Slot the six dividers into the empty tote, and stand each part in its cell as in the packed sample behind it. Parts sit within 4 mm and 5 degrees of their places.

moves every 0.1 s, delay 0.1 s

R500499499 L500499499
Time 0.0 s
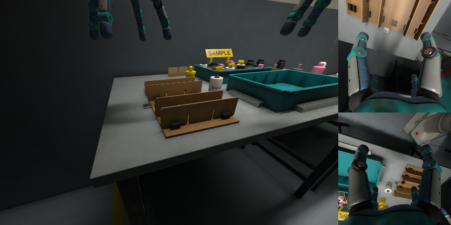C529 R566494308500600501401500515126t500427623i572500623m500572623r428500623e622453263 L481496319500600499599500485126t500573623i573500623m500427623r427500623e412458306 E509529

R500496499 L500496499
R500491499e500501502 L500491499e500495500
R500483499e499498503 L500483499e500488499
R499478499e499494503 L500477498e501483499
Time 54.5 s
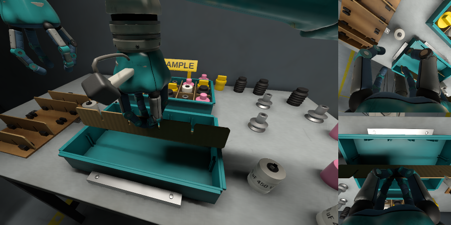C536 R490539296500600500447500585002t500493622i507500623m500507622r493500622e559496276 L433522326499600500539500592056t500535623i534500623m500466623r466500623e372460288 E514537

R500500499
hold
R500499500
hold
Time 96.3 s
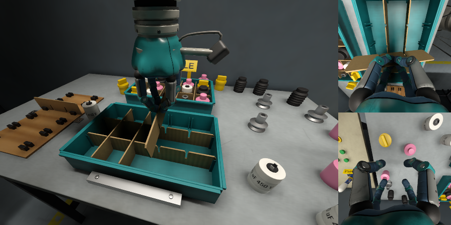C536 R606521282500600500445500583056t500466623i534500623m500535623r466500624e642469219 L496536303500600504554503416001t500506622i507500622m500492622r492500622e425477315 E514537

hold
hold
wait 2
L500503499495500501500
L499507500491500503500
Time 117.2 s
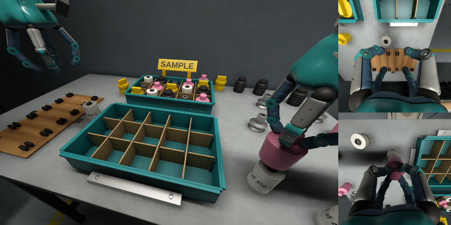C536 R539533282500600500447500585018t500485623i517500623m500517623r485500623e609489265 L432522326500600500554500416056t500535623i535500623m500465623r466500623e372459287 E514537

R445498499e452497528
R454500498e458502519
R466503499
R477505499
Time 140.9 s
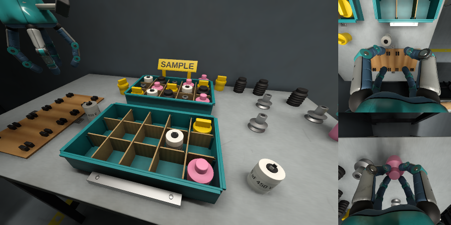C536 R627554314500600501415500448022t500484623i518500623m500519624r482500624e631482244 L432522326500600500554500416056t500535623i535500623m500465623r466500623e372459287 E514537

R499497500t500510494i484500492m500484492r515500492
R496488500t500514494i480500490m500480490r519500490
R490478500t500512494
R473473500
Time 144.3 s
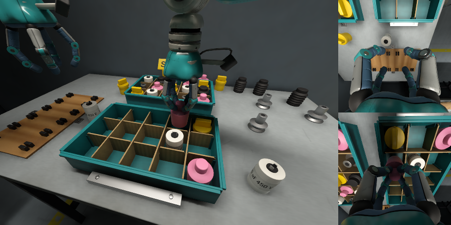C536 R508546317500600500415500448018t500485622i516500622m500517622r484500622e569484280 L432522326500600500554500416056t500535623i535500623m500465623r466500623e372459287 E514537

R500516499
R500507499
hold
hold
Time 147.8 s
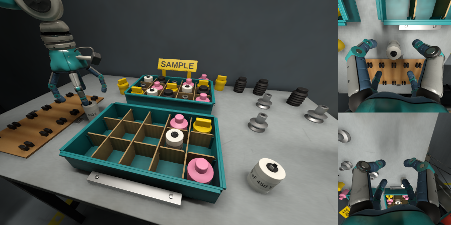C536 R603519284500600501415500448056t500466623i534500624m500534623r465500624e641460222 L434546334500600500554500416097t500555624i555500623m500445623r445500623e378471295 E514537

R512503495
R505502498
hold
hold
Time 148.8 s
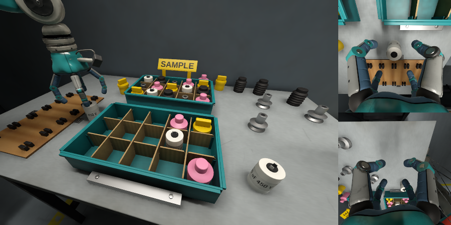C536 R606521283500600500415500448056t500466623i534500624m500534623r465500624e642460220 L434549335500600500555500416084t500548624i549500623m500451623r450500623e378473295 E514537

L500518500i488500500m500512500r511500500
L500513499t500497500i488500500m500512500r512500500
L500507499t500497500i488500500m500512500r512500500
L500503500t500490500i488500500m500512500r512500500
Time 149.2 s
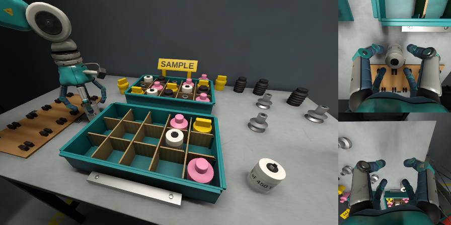C536 R606521283500600500415500448056t500466623i534500624m500534623r465500624e642460220 L434555335500600500555500416066t500542624i537500623m500463623r462500624e379476296 E514537

Lt500488500i488500500m500512500r513500500
Lt500487500i492500500m500511500r512500500
L499498499t500487500i494500500m500506500r506500500
Lt500494499i499500499m500501499r501500499
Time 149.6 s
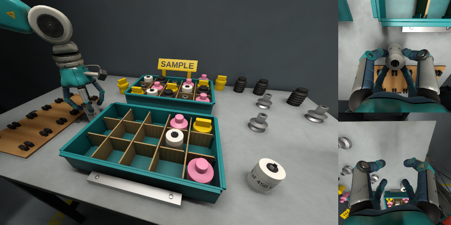C536 R606521283500600500415500448056t500466623i534500624m500534623r465500624e642460220 L434556335500600500555500416039t500527624i526500624m500475624r474500624e380477296 E514537

Li494500498m500507498r508500498
Lt500491496i484500494m500517493r518500493
Lt500484493i476500489m500525488r526500488
Lt500482491i473500486m500527486r528500485
L500497499t500482492i474500487r527500486
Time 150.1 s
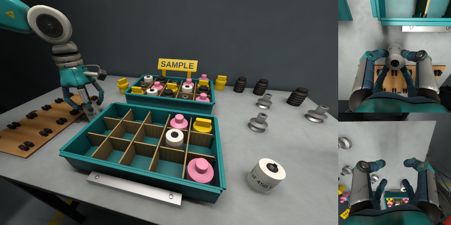C536 R606521283500600500415500448056t500466623i534500624m500534623r465500624e642460220 L434556335500600500555500416036t500526623i525500623m500476623r476500624e379477296 E514537

L500488499t500483492
L501478499500499500500
L503471498500492500500
L507468497500483500500
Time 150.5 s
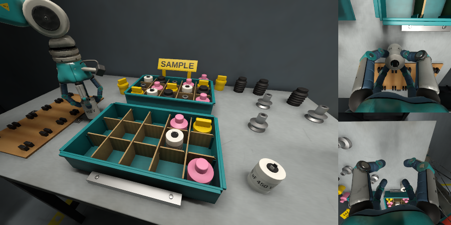C536 R606521283500600500415500448056t500466623i534500624m500534623r465500624e642460220 L434550335500600500556500417036t500525623i525500623m500476623r476500624e379473295 E514537

L510473496500475500500
L513480495500470499500
L515485494500468499500
L517487493500468500500
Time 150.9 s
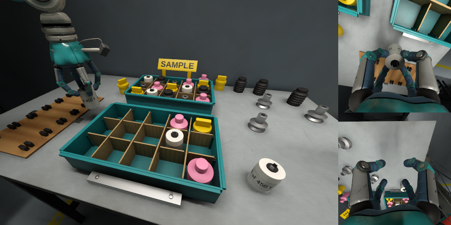C536 R606521283500600500415500448056t500466623i534500624m500534623r465500624e642460220 L439540334500600500583500445036t500525623i525500623m500476623r476500624e380470296 E514537

L518490492500467500500
R500499499 L519492492500467500500e510498508
L519492493500467500500
L519493493500467500500
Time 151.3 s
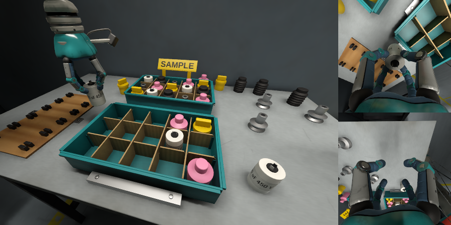C536 R606521283500600500415500448056t500466623i534500624m500534623r465500624e642460220 L447537331500600500599500490036t500525623i525500623m500476623r476500624e384470299 E514537

L519495492500469499500
L518495492500470499500
L515497493500474500500
L513499495500479500500
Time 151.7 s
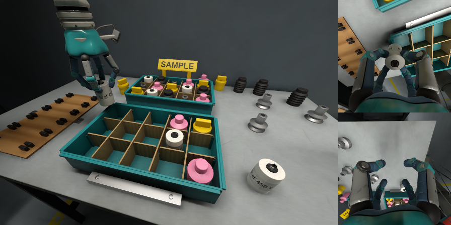C536 R606521283500600500415500448056t500466623i534500624m500534623r465500624e642460220 L455535328500600500594500535036t500525623i525500623m500476623r476500624e388471303 E514537

L511502496500485500500i474499487r527499486
L508504497500490500500i474499487r527499486
L504504497500494500500i474499487r527499486
L501502498i474499487r527499486
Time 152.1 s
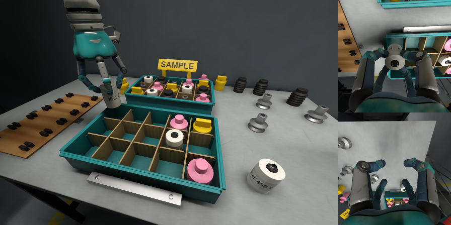C536 R606521283500600500415500448056t500466623i534500624m500534623r465500624e642460220 L459537326500600500585500553036t500525623i525500623m500476623r476500624e391473304 E514537

Li474498487r527498486
Li474498487r527498486
Li474498487r527498486
Li474498487r527498486
Li474498487r527498486
Li474498487r527498486
Li474498487r527498486
Li474498487r527498486
L500500499i474498487r527498486
L501508499i474498487r527498486
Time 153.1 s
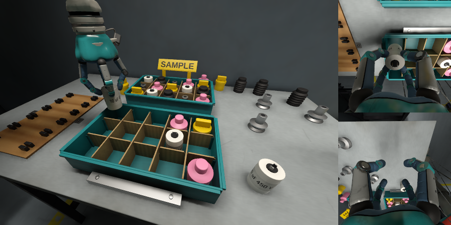C536 R606521283500600500415500448056t500466623i534500624m500534623r465500624e642460220 L459538326500600500584500554036t500525623i525500623m500476623r476500624e391474304 E514537

L502518500i474498487r527498486
L501527500i474498487r527498486
L500530499i474498487r527498486
L500527499i474498487r527498486
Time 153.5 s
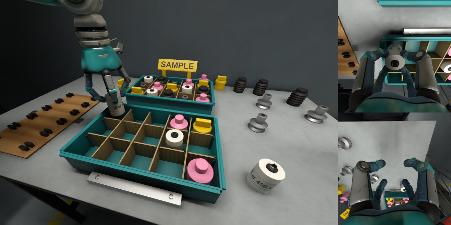C536 R606521283500600500415500448056t500466623i534500624m500534623r465500624e642460220 L459547326500600499584501554036t500525623i525500623m500476623r476500624e393480304 E514537

L500521499i474498487r527498486
L500511499i474498487r527498486
L500504499i474497487r527497486
Li474497487r527497486
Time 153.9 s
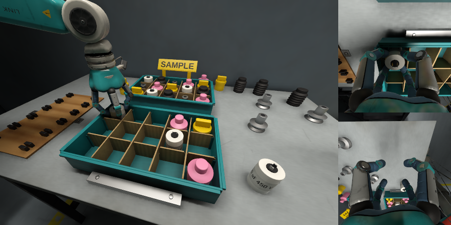C536 R606521283500600500415500448056t500466623i534500624m500534623r465500624e642460220 L460555326500600500584500554036t500525623i525500623m500476623r476500624e393483304 E514537

Li474497487r527497486
Li474497487r527497486
Li474497487r527497486
Li474497487r527497486
Li474497487r527497486
Li474497487r527497486
Li474497487r527497486
Lt500487495i480498491m500520491r521498491
L499499499t500496499i493499498m500507498r508499498
L499500499t500501500i501500500m500499500r499500500
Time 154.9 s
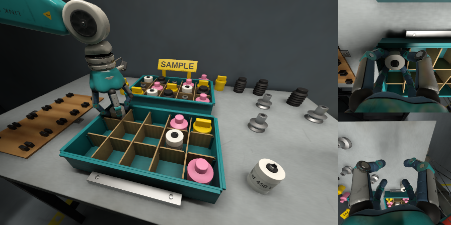C536 R606521283500600500415500448056t500466623i534500624m500534623r465500624e642460220 L460555326500600500584500554037t500526623i525500623m500476623r475500624e393483304 E514537

Lt500502500i502500500m500498500r498500500
L500500500t500503500i503500500m500497500r497500500
hold
hold
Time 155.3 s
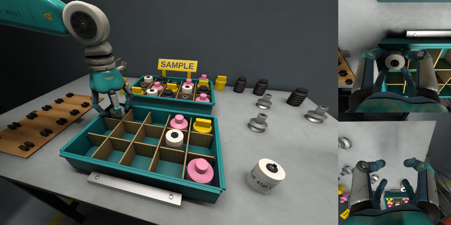C536 R606521283500600500415500448056t500466623i534500624m500534623r465500624e642460220 L460556327500600500584500554043t500529623i527500623m500473624r472500624e393483304 E514537

Lt500499500i502500500
hold
L500497499t500502500i505500500m500495500r497500500
L500487499t500511500i515500500m500484499r488500499
L504475498500501500500t500519500i525500499m500478499r480500499e501486503
L519466493500504500500t500523499i524500499m500476499r476500499e510484508
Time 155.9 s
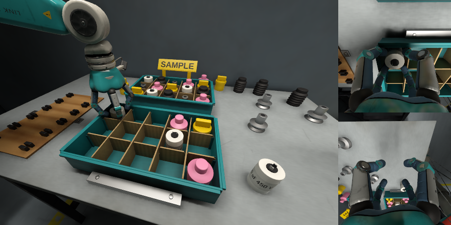C536 R606521283500600500415500448056t500466623i534500624m500534623r465500624e642460220 L460552326500600500584500554058t500535624i536500623m500464623r465500624e393480305 E514537

L535463488500508500500i516500500e523487513
L547467484500513500500i507500500m500491500e537489517
L554472482500515500500t500503500
L557477481500516500500
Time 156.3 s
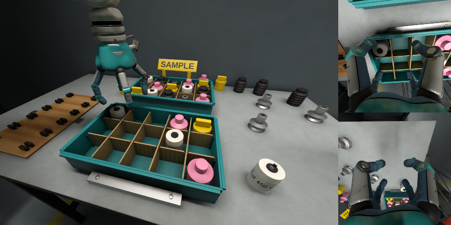C536 R606521283500600500415500448056t500466623i534500624m500534623r465500624e642460220 L473540322500600500590500544096t500554623i555500623m500445623r446500623e403476309 E514537

L558478481500517500500
L558480481500517500500
L558481480500516500500
L557482481500516500500
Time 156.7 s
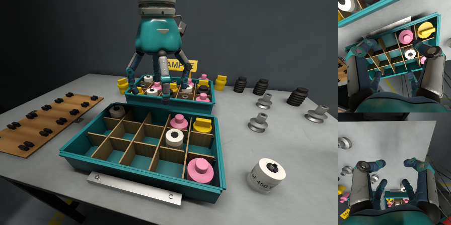C536 R606521283500600500415500448056t500466623i534500624m500534623r465500624e642460220 L501529314500600500599501517098t500556623i555500623m500444623r445500623e432473315 E514537

L555483481500515499500
L549487483500513499500
L541491486500510500500
L530496490500506500500
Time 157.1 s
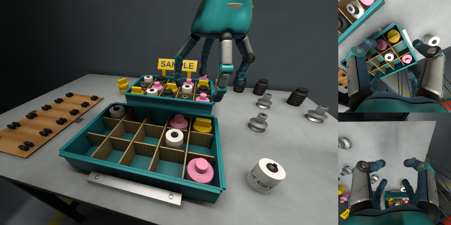C536 R606521283500600500415500448056t500466623i534500624m500534623r465500624e642460220 L524524306500600499600500496098t500556623i555500623m500444623r445500623e454470312 E514537

L520500493
L510502496
L504501498
L500500499
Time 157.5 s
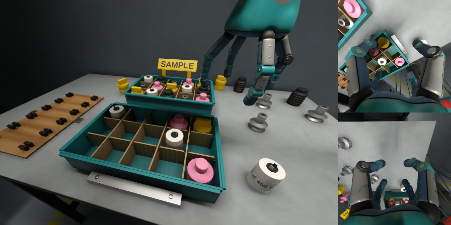C536 R606521283500600500415500448056t500466623i534500624m500534623r465500624e642460220 L531524304499600499600500493098t500556623i555500623m500444623r445500623e460470310 E514537

hold
hold
hold
hold
L500499499 B498500496
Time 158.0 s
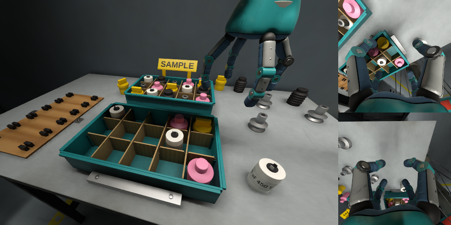C536 R606521283500600500415500448056t500466623i534500624m500534623r465500624e642460220 L531524304500600499600500493098t500556623i555500623m500444623r445500623e460470310 E514537

B494500483
B489500464
R500498495 L500497496501501500500 B484500448
L501498497 B481498440
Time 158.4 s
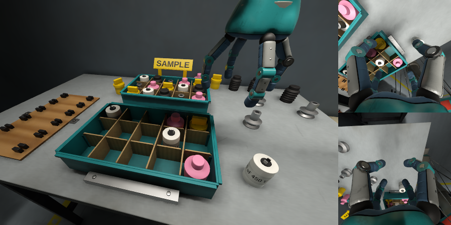C536 R606521282500600500415500448056t500466623i534500624m500534623r465500624e641460215 L531524304500600499600500493098t500556623i555500623m500444623r445500623e461470309 E514537

B481496437
R500499501 B483495438
B487494444
B493492461
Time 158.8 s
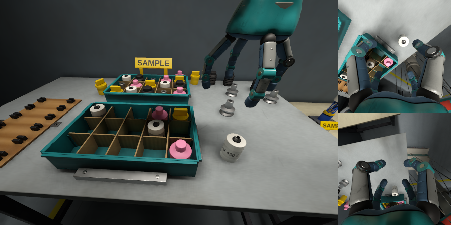C536 R607521282500600500415500448056t500466623i534500624m500534623r465500624e642460217 L532524304500600500600500492098t500556623i555500623m500444623r445500623e461470310 E514537

hold
R500500503
R499499502 L498499501
hold
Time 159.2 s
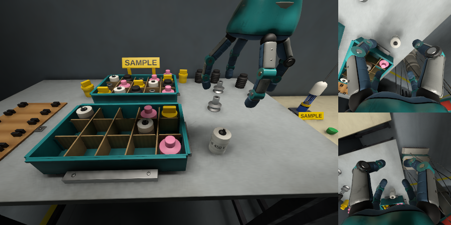C537 R607521282500600500415500448056t500466623i534500624m500534623r465500624e641460219 L532525304500600500600500492098t500556623i555500623m500444623r445500623e460470309 E514537

hold
hold
hold
hold
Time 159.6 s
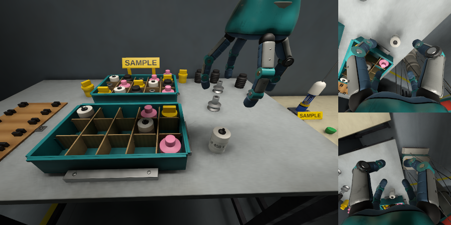C536 R606521283500600500415500448056t500466623i534500624m500534623r465500624e642460219 L531524304500600500600500492098t500556623i555500623m500444623r445500623e460470310 E514537

hold
B500500500
E509500
E529500
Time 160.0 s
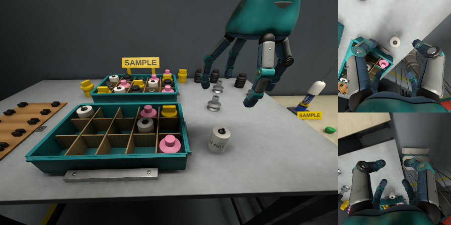C536 R606521282500600500415500448056t500466623i534500624m500534623r465500624e642460219 L531524304500600500600500492098t500556623i555500623m500444623r445500623e460470310 E514537

E550500
R500499501 E557500
E544500
hold
